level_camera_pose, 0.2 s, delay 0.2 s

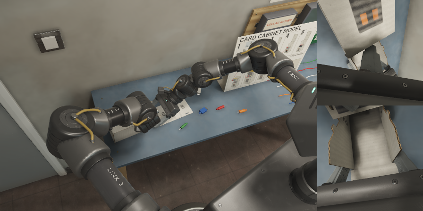R 30 963 581, -65 69 -32, -45 0 90, 82. L -27 896 546, -14 82 56, 5 -56 83, 0. Camera 979, 5 83 55, 100 -6 0
R507741395435569468455500590082 L493724386486582556505444583000

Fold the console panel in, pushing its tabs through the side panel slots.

R507741395436569468455500590078 L495721387486582555505445583002
